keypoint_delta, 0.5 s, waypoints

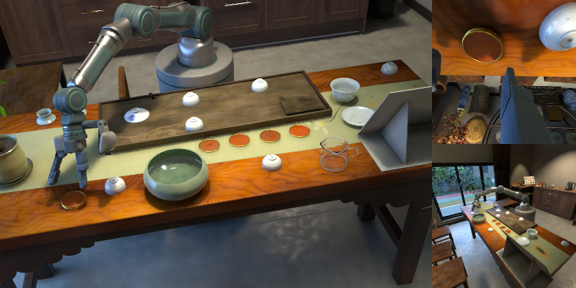R -461 934 1047, 4 86 -50, 99 -11 -10, 84. Base. Camera 977, -4 61 79, 100 6 0

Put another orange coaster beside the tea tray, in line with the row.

R496553484
